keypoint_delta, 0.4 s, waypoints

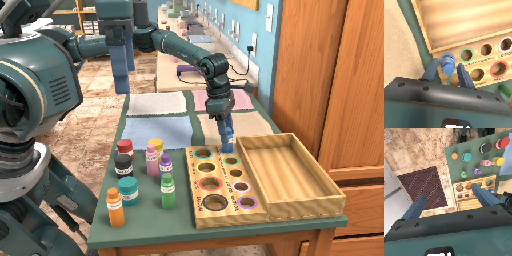R -113 150 500, 0 100 0, -10 0 99, 110. L 96 434 813, 19 98 -9, -38 -1 -93, 46. Base. Camera 522, -1 45 89, 100 2 0

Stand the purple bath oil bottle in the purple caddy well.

R500500500 L484436514505499500493501504 B500500500
